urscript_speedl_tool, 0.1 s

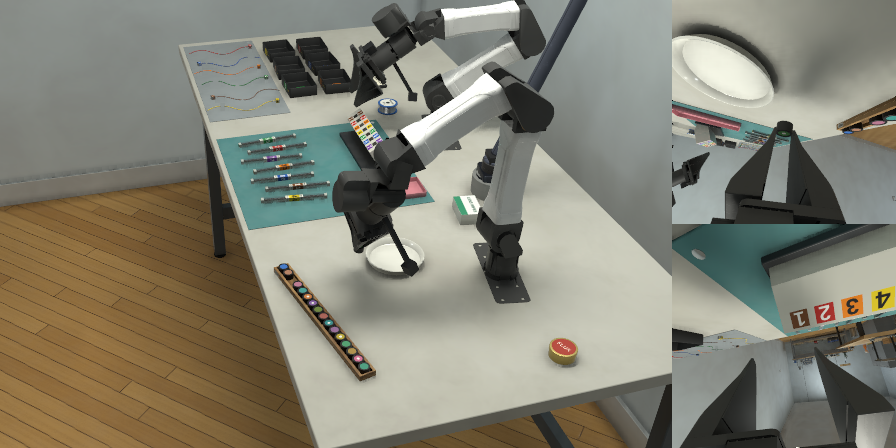R 61 904 1901, -80 59 -10, 14 1 -99, 75. L 61 944 1316, -33 75 58, -86 2 -51, 20. Camera 1011, 1 56 83, 100 -1 0

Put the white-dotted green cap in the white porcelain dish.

speedl(in_tool([0.000, 0.000, 0.000, 0.00, 0.00, 0.00]), a=5) # right
rq_move(0) # right
speedl(in_tool([0.019, -0.185, 0.008, -0.03, 0.23, 0.11]), a=5) # left
rq_move(196) # left
